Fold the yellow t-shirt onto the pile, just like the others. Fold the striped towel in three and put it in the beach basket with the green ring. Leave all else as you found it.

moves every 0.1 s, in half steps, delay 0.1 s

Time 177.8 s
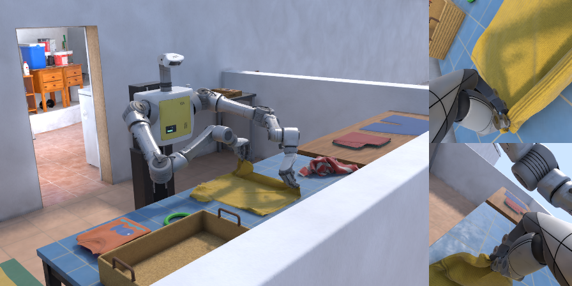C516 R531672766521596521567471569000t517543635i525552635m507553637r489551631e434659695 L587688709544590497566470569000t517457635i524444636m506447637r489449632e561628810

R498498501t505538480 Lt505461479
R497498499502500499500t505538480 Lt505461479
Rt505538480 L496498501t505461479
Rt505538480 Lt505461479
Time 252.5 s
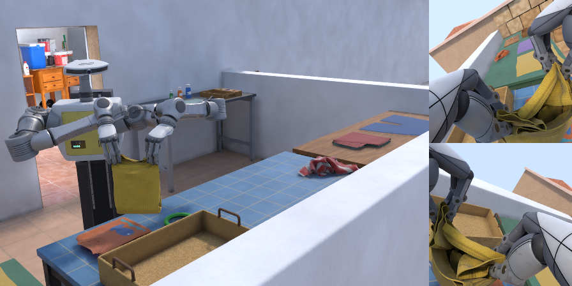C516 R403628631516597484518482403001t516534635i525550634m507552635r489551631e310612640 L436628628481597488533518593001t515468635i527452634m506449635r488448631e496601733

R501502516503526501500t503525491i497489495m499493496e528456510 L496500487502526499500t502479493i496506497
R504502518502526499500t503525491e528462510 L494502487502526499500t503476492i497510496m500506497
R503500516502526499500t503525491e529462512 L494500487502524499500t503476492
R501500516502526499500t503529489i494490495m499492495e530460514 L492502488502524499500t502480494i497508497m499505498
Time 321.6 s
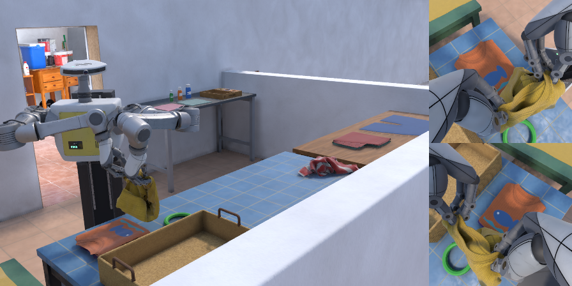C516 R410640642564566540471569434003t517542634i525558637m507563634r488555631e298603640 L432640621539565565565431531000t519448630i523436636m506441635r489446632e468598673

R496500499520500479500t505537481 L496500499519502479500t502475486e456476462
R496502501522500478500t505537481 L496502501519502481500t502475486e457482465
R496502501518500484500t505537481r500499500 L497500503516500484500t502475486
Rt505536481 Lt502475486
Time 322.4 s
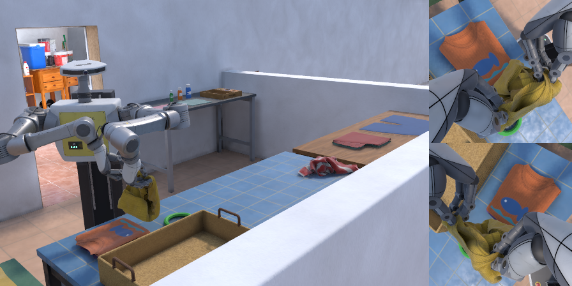C516 R410640641573546550484583447001t517544634i527558637m506563635r488554631e290615639 L432640621548546575553417518000t519448630i523436636m506441635r489446632e458592665

Rt505537481 Lt502475486
Rt505537481 L496498501t502475486
Rt505537481 Lt502475486
Rt505537481 L497498503t502475486
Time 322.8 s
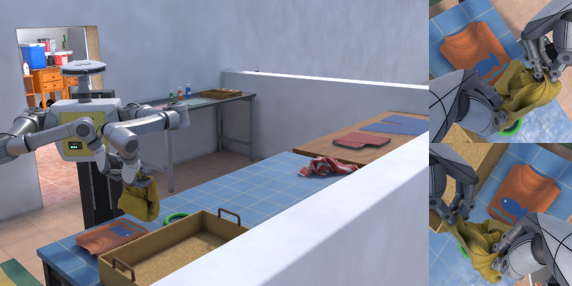C516 R410640641573546550484583447001t517544634i527558637m506564635r488554631e290615639 L431640621548546575553417518000t519448630i523436636m506441635r489446632e458592665

Rt505537481 Lt502475486
Rt505537480r500499500 Lt502475486
Rt505537480 Lt502475486
Rt505537480 Lt502475486
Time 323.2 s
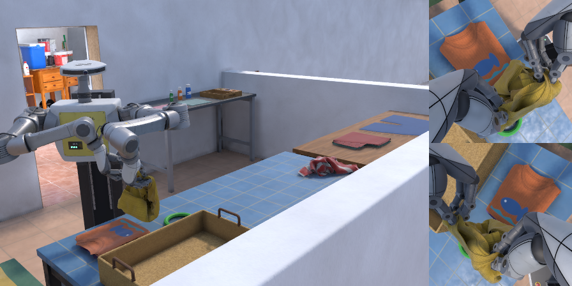C516 R410640641573546550484583447001t517544634i527558637m506564635r488553632e290615639 L431640621548546575553417518000t519448630i523436636m506441635r489446632e458592665

Rt505537480 Lt502475486
Rt505537480 Lt502475486
Rt505537480 Lt502475486
Rt505537480 Lt502475486
Rt505537480 Lt502475486
Rt505537480 Lt502475486
Rt505537480 Lt502475486
Rt505537480 Lt502475486
Rt505537480 Lt502475486
Rt505537480 Lt502475486
Rt505537480 Lt502475486
Rt505537480 Lt502475486
Rt505537480 Lt502475486
Rt505537480 Lt502475486
Rt505537480 Lt502475486
Rt505537480 Lt502475486
Rt505537480 Lt502475486
Rt505537480 Lt502475486
Rt505537480 Lt502475486
Rt505537480 Lt502475486
Rt505537480 Lt502475486 B498502500
Rt505537480 Lt502475486 B494506500
Rt505537480 Lt502475486 B489511500
Rt505537480 Lt502475486 B484517500
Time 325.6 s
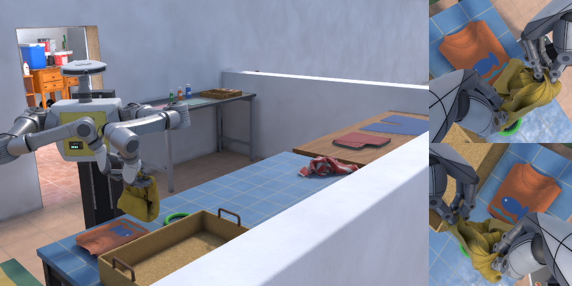C516 R411641642573546550484583447001t517544634i527558637m506564635r488553631e291615641 L432641622548546575553417517000t519448630i523436636m506441635r489446632e459592666

Rt505537480 Lt502475486 B478523500
Rt505537480 Lt502475486 B472528500
Rt505537480 Lt502475486 B468533500
Rt505537480 Lt502475486 B464537500
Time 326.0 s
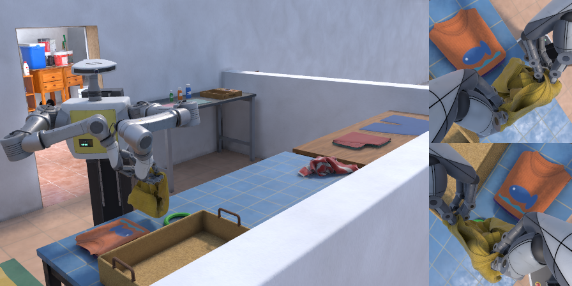C516 R421640653573546550484583447001t517544634i527558637m506564635r488553631e300615650 L443640633548546575553417517000t519448630i523436636m506441635r489446632e468592675

Rt505537480 Lt502475486 B460541500
Rt505537480 Lt502475486 B457544500
Rt505537480 Lt502475486 B454547500
Rt505537480 Lt502475486 B452549501
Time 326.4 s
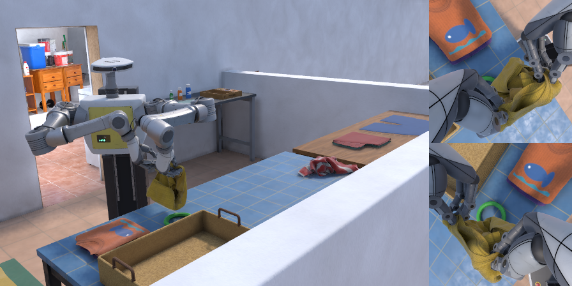C516 R439640671573546550484583447001t517544634i527558637m506564635r488553631e317615667 L460640651548546575553417518000t519448630i523436636m506441635r489446632e485592693

Rt505537480 Lt502475486 B451551501
Rt505537480 Lt502475486 B450552500
Rt505537480 Lt502475486 B450552500
Rt505537480 Lt502475486 B450551500
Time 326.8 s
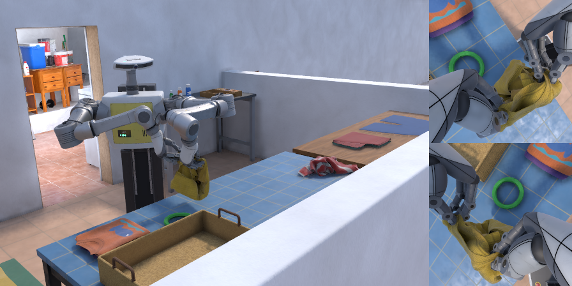C516 R460640694573546550484583447001t517544634i527558637m506564635r488553631e338615689 L482641673548546575553417518000t519448630i523436636m506441635r489446632e506592714

Rt505537480 Lt502475486 B452549500
Rt505537480 Lt502475486 B454548500
Rt505537480 Lt502475486 B456546500
Rt505537480 Lt502475486 B459542500
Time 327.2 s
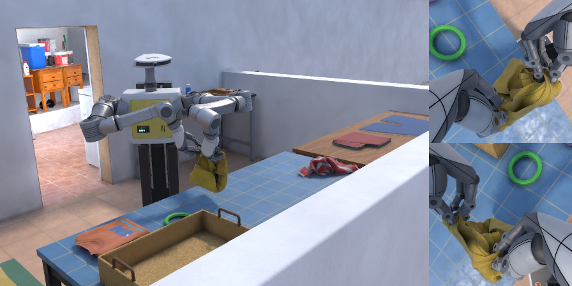C516 R481640715573546550484583447001t517544634i527558637m506564635r488553631e359615710 L502640694548546575553417518000t519448630i523436636m506441635r489446632e526593736

Rt505537480 Lt502475486 B462538500
Rt505537480 Lt502475486 B466534500
Rt505537480 Lt502475486 B471530500
Rt505537480 Lt502475486 B476525501
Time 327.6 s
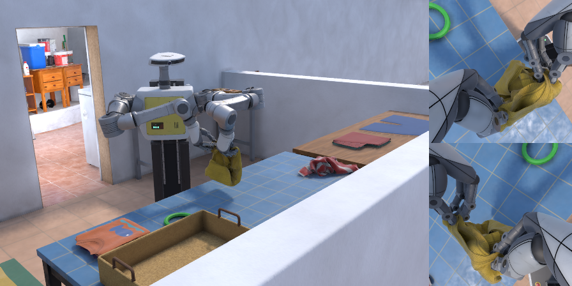C516 R496640731573546550484583447001t517544634i527558637m506564635r488553631e375615728 L517640711548546575553417518000t519448630i523436636m506441635r489446632e542593753

Rt505537480 Lt502475486 B482519500
Rt505537480 Lt502475486 B487513500
Rt505537480 Lt502475486 B492508500
Rt505537480 Lt502475486
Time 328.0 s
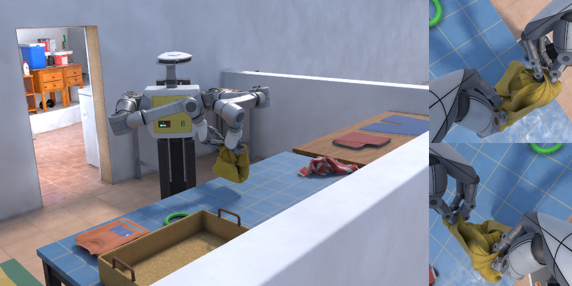C516 R504641739573546550484583447001t517544634i527558637m506564635r488553631e383615736 L525641718548546575553417518000t519448630i523436636m506441635r489446632e551593761

Rt505537480 Lt502475486
Rt505537480 Lt502475486
Rt505537480 Lt502475486
Rt505537480 Lt502475486
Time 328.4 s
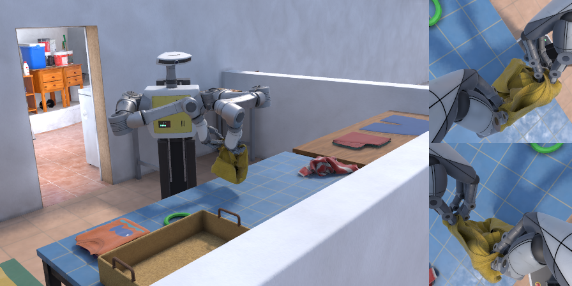C516 R504641739573546550484583447001t517544634i527558637m506564635r488553631e384615737 L525641718548546575553417518000t519448630i523436636m506441635r489446632e552593762

Rt505537480 Lt502475486
Rt505537480 Lt502475486
Rt505537480 Lt502475486
Rt505537480 Lt502475486
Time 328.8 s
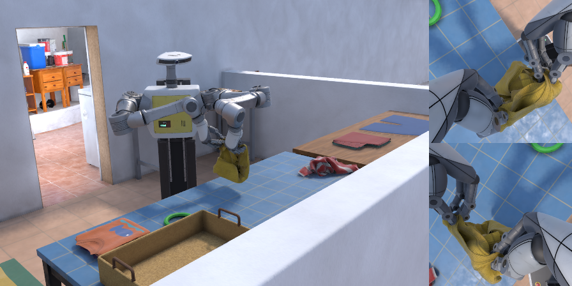C516 R504640739573546550484583447001t517544634i527558637m506564635r488553631e384615737 L525640719548546575553417518000t519448630i523436636m506441635r489446632e552592763

Rt505537480 Lt502475486
Rt505537480 Lt502475486
Rt505537480 Lt502475486
Rt505537480 Lt502475486
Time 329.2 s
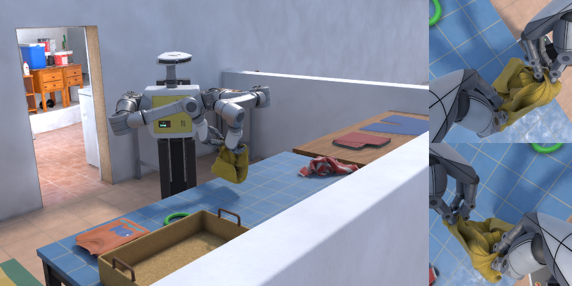C516 R504640739573546550484583447001t517544634i527558637m506564635r488553631e384615737 L525640718548546575553417518000t519448630i523436636m506441635r489446632e552592762

R494498500498500501500t505537480 L494498500498500501500t502475486
R477504480494500506500t505537480 L477504480494500506500t502475486e479494486
R458508461489500512500t505537480 L458508461489500512500t502475486e460480475
R448510450485500513500t505537480 L450510449485500513500t502475486e453480471
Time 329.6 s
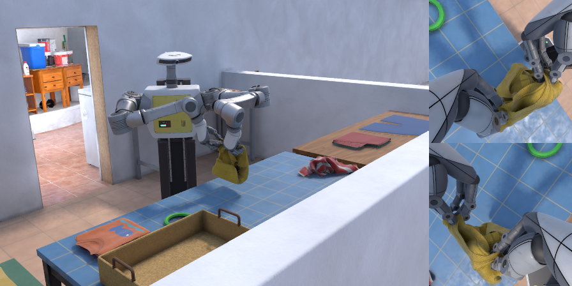C516 R501641736571550549481581444001t517544634i527558637m506564635r488553631e383614737 L522642715546550573556419520000t519448630i523436636m506441635r489446632e551592762

R447510448483500514500t505537480 L448510450483500514500t502475486e458494474
R450512451484500516500t505537480 L450510451482500514500t502475486
R453512452484500516500t505537480 L453510452482500514500t502475486
R451512453484500516500t505537480 L451512453484500516500t502475486
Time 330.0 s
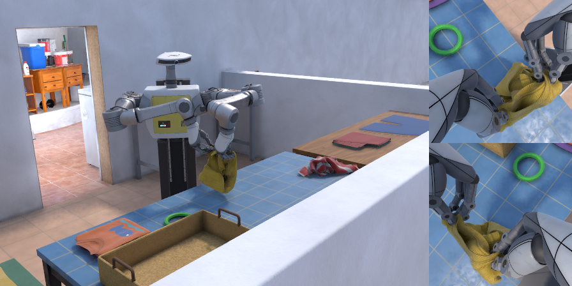C516 R490645724565563542473572436001t517544634i527559637m506564635r488553631e378610736 L511645704540563567563428529000t519448630i523436636m506441635r489446632e542589756

R448512450483500514500t505537480 L449512452484500516500t502475486
R448510450483500514500t505537480 L448512450483500514500t502475486
R450510451484500516500t505536480 L450512451483500514500t502475486
R451512453484500516500t505536480 L451514453482500516500t502475486
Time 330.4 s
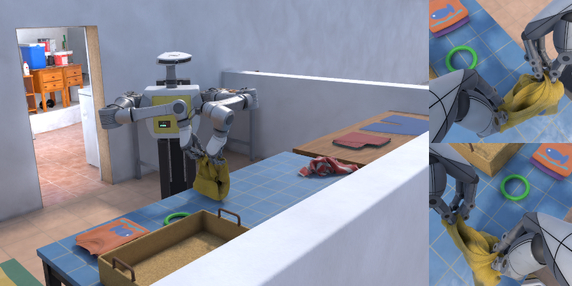C516 R479648713558574534466560428001t518544634i527559637m506564635r488553631e373607737 L500648692533574559571439536000t519448630i523436636m506441635r489446632e535593752

R451512453483500514500t505536480 L451514453482500516500t502475486
R450512451483500514500t505536480 L450512451483500514500t502475486
R454512454484500516500t505536480 L454514456483500514500t502475486
R474518477487500513500t505536480 L474518477485500513500t502475486
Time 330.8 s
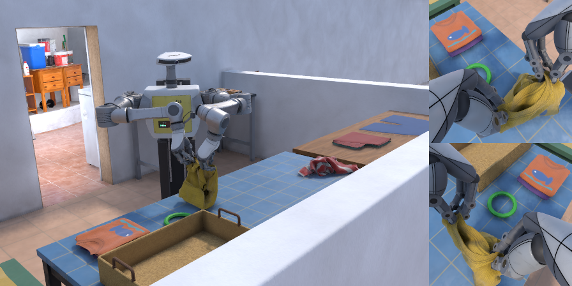C516 R468652701549583526460547422000t518545634i527559637m506564635r488553631e369606737 L490652681524583550577452542000t519448630i523436636m506441635r489446632e527597747

R499524503490500509500t505536480 L498522501489500510500t502475486
R511526513490500508500t505536480e516502499 L511526513490500509500t502475486
R513526515490500508500t505536480e518504498 L514526517490500509500t502475486
R518526524489502510500t505536481 L521528525487500513500t502475486
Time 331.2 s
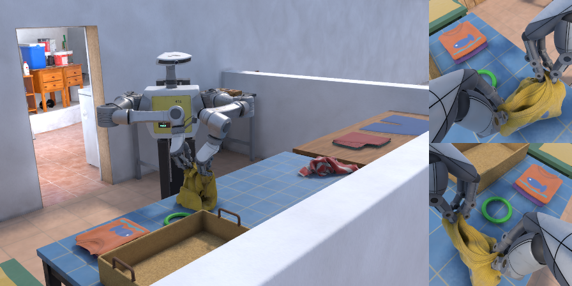C516 R468657700543588519457538418000t518545634i527559637m506564635r488553631e370605737 L489657679518588543580461546000t519448630i523436636m506441635r489446632e531601749

R526528534486502515500t505536481 L528528533483500514500t502475486
R534530539482500516500t505536481 L534530539484500516500t502475486
R536528541482500516500t505536481 L536528541483500518500t502475486
R534528539482500516500t505536481 L534528539483500518500t502475486
